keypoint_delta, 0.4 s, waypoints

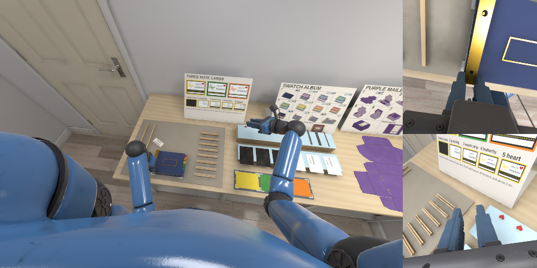R 267 646 488, -57 58 59, 76 10 64, 22. L -268 770 276, 0 100 -1, 99 0 -13, 17. Base. Head 11 57. Camera 843, 0 84 54, 100 0 0

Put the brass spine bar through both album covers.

R500500500 L501501500483501503516501498 B500500500 E500500
